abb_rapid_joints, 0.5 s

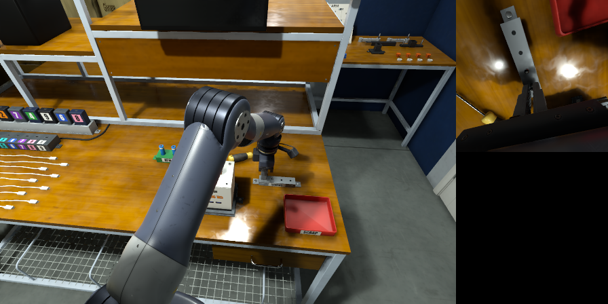R joints 23 61 59 0 61 -114, 592 -224 42, -1 1 -100, -100 -1 1, 8. Torso joints 575. Base. Camera -9 -187 710, 72 11 -68, 13 -99 -3
MoveAbsJ [23.0,60.8,59.0,0.5,61.1,-113.7], vmax, fine, tool0;
g_MoveTo 7.5;
Set_torso [575.3];
Set_base [0.0,0.0,0.0];

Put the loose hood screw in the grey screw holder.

MoveAbsJ [23.0,61.6,59.2,0.5,60.1,-113.6], vmax, fine, tool0;
g_MoveTo 0.0;
Set_base [-0.1,0.0,0.0];
